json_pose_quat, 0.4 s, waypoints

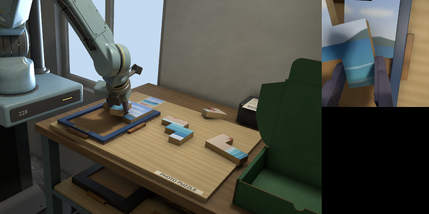R 491 101 76, -13 45 -88, 96 29 0, 38. Base. Camera 1070 -578 456, -51 77 -38, 82 57 8
{"arm": {"position": [0.491, 0.101, 0.076], "rotation": [0.194, -0.580, -0.778, -0.145], "gripper": 0.038}, "base": [0.000, 0.000, 0.000]}

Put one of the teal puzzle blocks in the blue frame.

{"arm": {"position": [0.473, 0.088, 0.068], "rotation": [0.171, -0.686, -0.686, -0.172], "gripper": 0.029}}
